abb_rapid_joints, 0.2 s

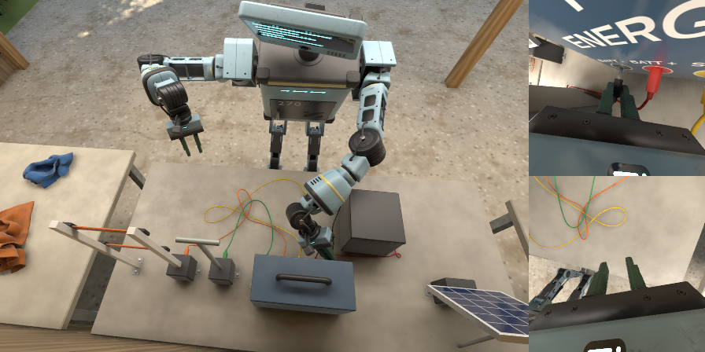R joints 75 90 -28 130 99 -88 16, 388 -380 229, 31 15 -94, 43 -90 0, 31. L joints 115 -4 -121 51 65 -85 54, 679 122 50, 42 60 -67, 1 -75 -66, 13. Torso joints 424. Base. Camera 919 -63 997, -50 -7 -86, -9 100 -2
T_ROB_R: MoveAbsJ [74.7,89.8,-27.5,129.8,98.8,-87.7,16.1], vmax, fine, tool0;
T_ROB_R: g_MoveTo 31.5;
T_ROB_L: MoveAbsJ [115.1,-4.4,-121.0,51.0,65.5,-85.3,53.6], vmax, fine, tool0;
T_ROB_L: g_MoveTo 13.5;
Set_torso [423.6];
Set_base [0.0,0.0,0.0];

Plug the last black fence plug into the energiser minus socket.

T_ROB_R: MoveAbsJ [74.6,89.9,-27.6,129.8,98.8,-87.5,16.1], vmax, fine, tool0;
T_ROB_L: MoveAbsJ [115.0,-4.6,-121.0,50.3,65.3,-85.0,53.3], vmax, fine, tool0;
T_ROB_L: g_MoveTo 0.0;
